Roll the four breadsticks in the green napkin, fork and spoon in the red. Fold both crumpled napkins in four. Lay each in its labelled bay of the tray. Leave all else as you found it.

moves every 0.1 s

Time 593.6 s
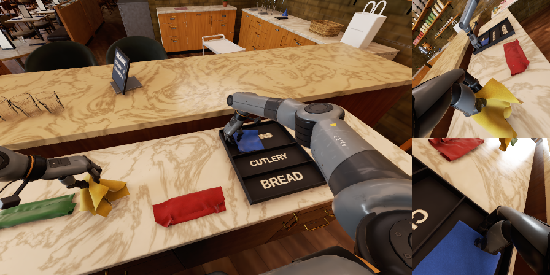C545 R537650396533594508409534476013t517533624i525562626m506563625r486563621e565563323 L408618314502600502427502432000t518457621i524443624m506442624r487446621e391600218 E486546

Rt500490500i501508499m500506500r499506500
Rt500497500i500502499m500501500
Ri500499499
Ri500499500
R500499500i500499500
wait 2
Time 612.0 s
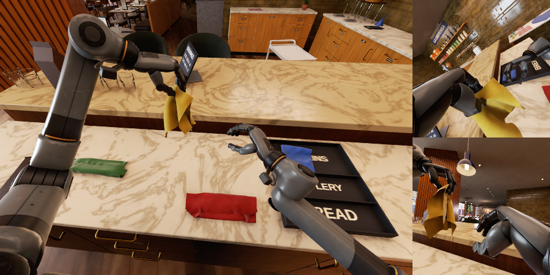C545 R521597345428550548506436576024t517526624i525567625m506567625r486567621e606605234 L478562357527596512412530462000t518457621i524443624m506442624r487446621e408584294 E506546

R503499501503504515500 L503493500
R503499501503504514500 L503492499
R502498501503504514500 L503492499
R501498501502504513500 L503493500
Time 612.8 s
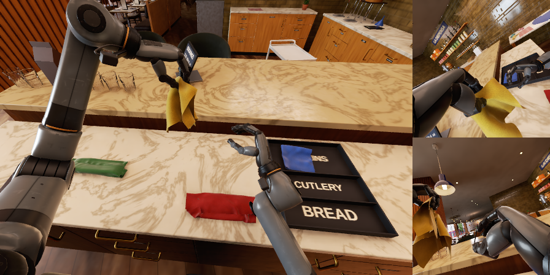C545 R523594347421517559540441570024t517526624i525567625m506567625r486567621e572622219 L481555357527596512412529462000t518457621i524443624m506442624r487446621e409580298 E506546

R500496501501504511500 L505491499
R500496501500504510500 L505492500
R500496501500504510500 L505492500
R500496502500504509500 L506492499
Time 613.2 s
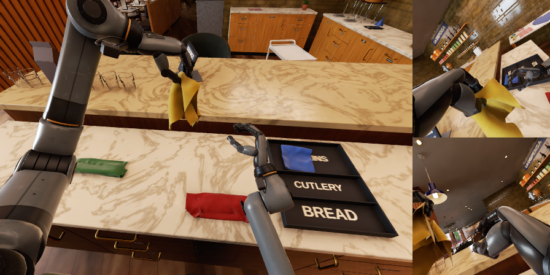C545 R523592347423505564553448567024t517526624i525567625m506567625r486567621e558623216 L483552356527596512412529462000t518457621i524443624m506442624r487446621e411578300 E506546

R500496502500504509500 L506491499
R499496502499504508500 L507491499
R497494503497503508500 L509491499
R494493505494502509500 L512490499
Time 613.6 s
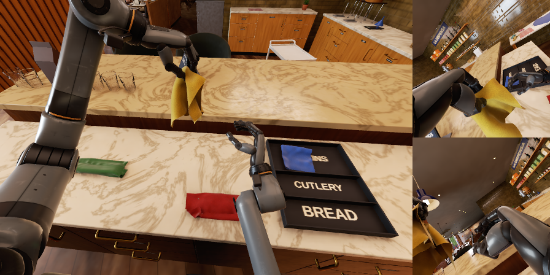C545 R522590349426498568562457566024t517526624i525567625m506567625r486567621e547622215 L487548356527596511412529462000t517457621i524443624m506442624r487446621e412575302 E506546

R492492507492500509500 L514490499
R490491507490499509500 L516490499
R490491508489499508500e501503511 L517491499
R490491508489499507500e507504514 L516491498
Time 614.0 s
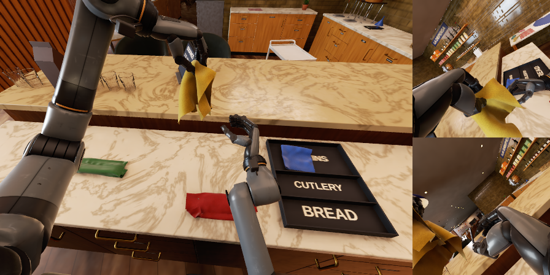C545 R518586352426499567566476572024t517526624i525567625m506567625r486567621e544622218 L493544356527596511412529462000t517457621i524443624m506442624r487446621e416571306 E506546

R492493506491499506500e509504513 L513493498501500499500
R495495504494499504500e506502509 L509495499
R497498502e504501505 L504497499
R498499500499500501500e502500501
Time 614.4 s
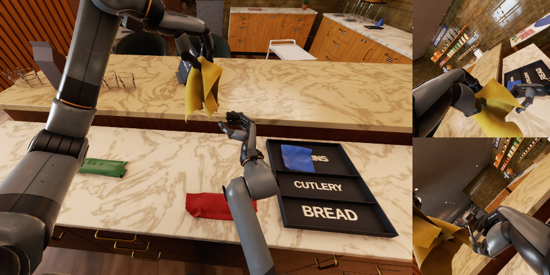C545 R515585354425500567566485574024t517526624i525567625m506567625r486567621e546623223 L497542355528595512412530462000t517457621i524443624m506442624r487446621e418570307 E506546

hold
hold
hold
hold
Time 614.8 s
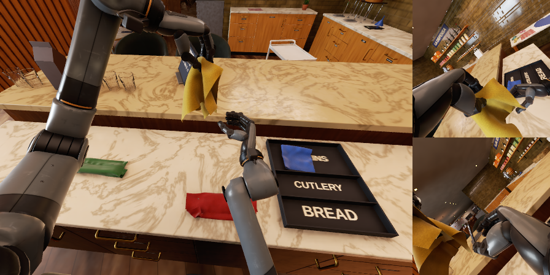C545 R515585353425500567566486574024t517526624i525567625m506567625r486567621e547623223 L497542355528595512412530462000t517457621i524443624m506442624r487446621e418570307 E506546

hold
L500500500
hold
hold
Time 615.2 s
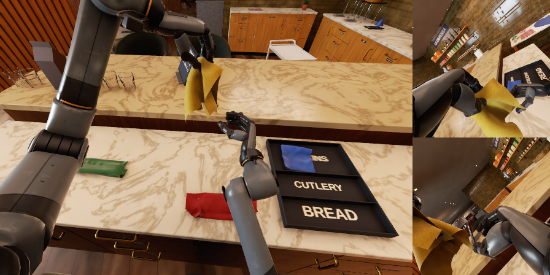C545 R515585353425500567566486574024t517526624i525567625m506567625r486567621e547623223 L497542355528595512412530462000t517457621i524443624m506442624r487446621e418570307 E506546

hold
hold
hold
hold
